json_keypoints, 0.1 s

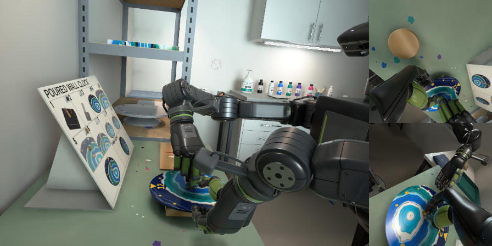R 500 50 903, 0 -1 -100, -28 96 -1, 7, tips 14 37 123, 23 59 125, 6 59 125, -10 40 66, -21 39 59. L 495 168 926, 24 -94 -25, -10 -28 95, 35, tips 15 -23 124, 21 -72 125, 4 -74 126, -12 -76 122, -27 -80 110. Base. Camera 589 604 1181, -11 -97 -24, -99 9 9
{"right": {"points": [499.8, 51.0, 1022.8, 503.3, 36.7, 903.0, 495.8, 62.7, 902.7], "thumb": [14.0, 36.7, 123.4], "index": [23.5, 58.7, 125.3], "middle": [6.2, 58.8, 125.2], "ring": [-9.9, 39.8, 66.2], "little": [-21.4, 39.2, 59.4]}, "left": {"points": [465.7, 280.9, 956.4, 492.2, 160.7, 952.7, 497.8, 176.2, 900.0], "thumb": [15.1, -22.9, 124.0], "index": [20.8, -72.4, 125.1], "middle": [4.1, -73.8, 125.5], "ring": [-12.1, -75.9, 121.7], "little": [-27.3, -79.9, 109.6]}, "base": [0.0, 0.0, 0.000]}

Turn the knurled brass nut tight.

{"right": {"points": [499.6, 49.8, 1018.0, 496.9, 34.7, 898.2, 501.5, 63.3, 897.9], "thumb": [15.1, 34.4, 124.5], "index": [23.7, 58.2, 125.6], "middle": [6.9, 58.6, 125.1], "ring": [-9.9, 39.9, 66.3], "little": [-20.9, 39.2, 58.9]}, "left": {"points": [466.0, 280.6, 956.3, 492.6, 160.5, 952.4, 498.1, 176.0, 899.9], "thumb": [14.9, -22.8, 124.1], "index": [20.9, -72.3, 125.1], "middle": [4.1, -73.7, 125.9], "little": [-27.3, -80.0, 109.5]}}
